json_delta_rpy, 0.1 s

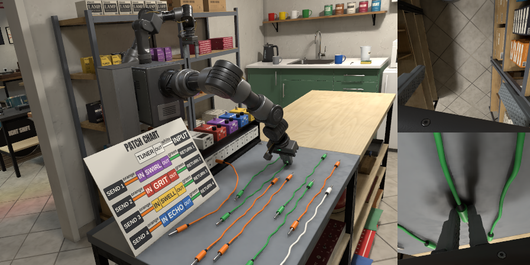R 319 -626 16, 51 13 -85, -24 97 0, 13. L 528 285 404, 0 0 -100, 0 100 0, 110. Base. Camera -679 -1401 576, 55 77 -31, 79 -60 -9

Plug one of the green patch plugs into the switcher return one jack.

{"right": {"position": {"x": -0.8, "y": -0.2, "z": 6.6}, "rotation": {"roll": 0.0, "pitch": 0.0, "yaw": 0.3}, "grip": 0.00}}
